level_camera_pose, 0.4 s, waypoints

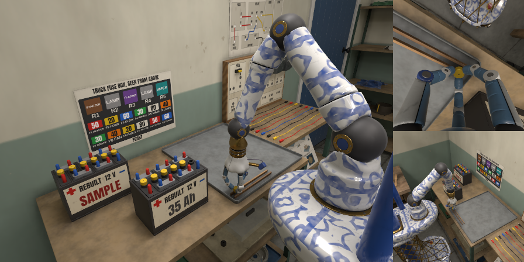R 128 621 753, 0 100 1, -77 0 -64, 17, tips 0 -16 146, 15 9 146, -14 8 146. Base. Camera 666, -2 45 90, 100 4 0
R532655438500600501423500436017t500500500i500500500m500500500 B500500500

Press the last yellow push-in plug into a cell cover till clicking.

R520620438500600500423500436003t500514493i483490490m517490490
